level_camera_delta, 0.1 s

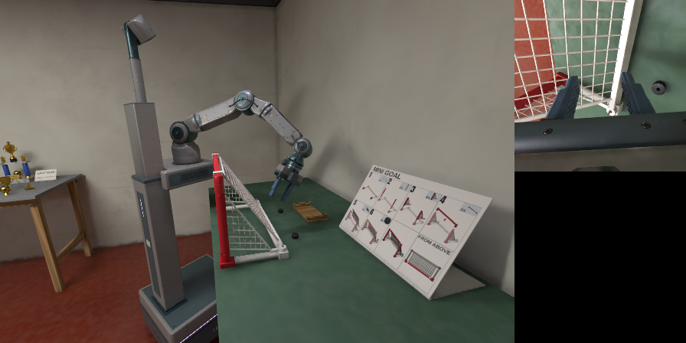R 70 330 891, -51 83 -21, 77 55 33, 50. Base. Camera 492, -1 24 97, 100 4 0

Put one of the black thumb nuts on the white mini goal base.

R520519482508491483500 B500500500
